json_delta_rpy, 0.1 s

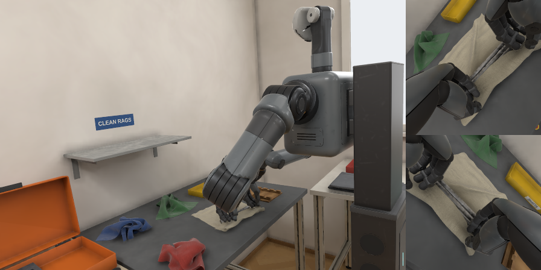R 352 -19 39, -30 -4 -95, 95 10 -30, 7, tips 17 35 123, 25 58 124, 6 59 125, -14 59 121. L 354 133 36, -29 6 -96, -92 25 29, 8, tips 16 -35 124, 25 -59 125, 6 -59 125, -14 -59 121. Base. Camera -297 927 502, 69 -71 -13, -72 -69 -8

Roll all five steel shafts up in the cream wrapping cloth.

{"right": {"position": {"x": -1.3, "y": -0.1, "z": -2.7}}, "left": {"position": {"x": -0.4, "y": -0.4, "z": -2.4}}}
